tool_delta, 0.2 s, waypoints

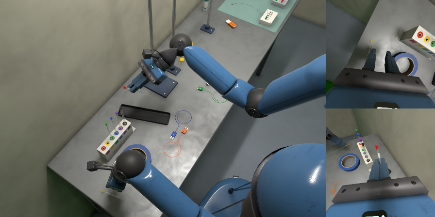R -112 762 579, -75 55 -38, -56 -20 80, 4. L -169 874 288, -36 93 13, 26 -4 97, 28. Base. Camera 946, -1 84 54, 100 1 0

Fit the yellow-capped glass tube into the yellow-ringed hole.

R544498530494515506502 L499479500501482499500 B500500500
